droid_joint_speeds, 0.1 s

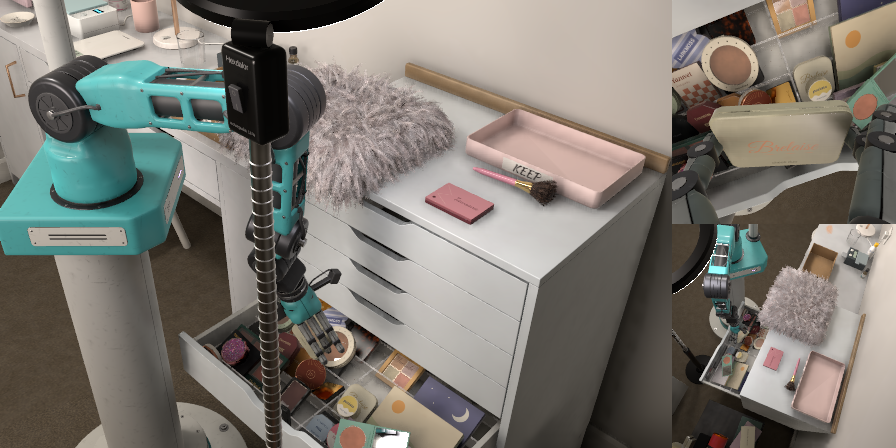R joints 23 76 119 -16 -27 32, 409 -84 215, 29 14 -95, 47 -88 1, 92, tips 0 -55 121, 19 73 119, 0 51 124, -19 73 119. Camera 442 -1106 1193, 1 82 -58, 100 -1 0

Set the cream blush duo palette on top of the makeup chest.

[0.07, -0.49, 0.23, -0.13, -0.03, 0.51, 0.28, 0.000, 0.000, 0.000, 0.000, 0.000, 0.000, 0.000, 0.000, 0.000, 0.000, 0.000, 0.000]
